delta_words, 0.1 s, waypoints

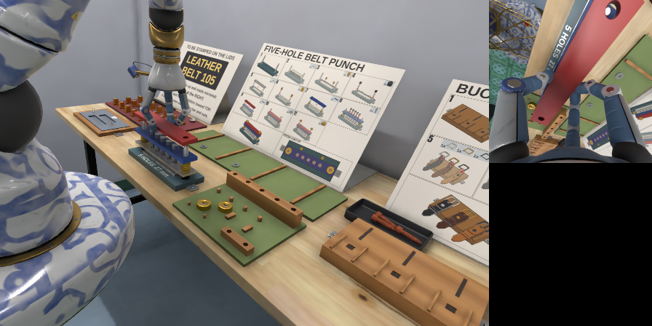R -166 267 725, 0 100 0, 73 0 69, 27, tips 0 -36 147, 5 13 140, -6 13 140. Base. Camera 386, 4 44 90, 99 -10 0

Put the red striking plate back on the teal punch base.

R down 22 near 1 tipaway 0 close 15t500536484i482480483m518480483 B500500500
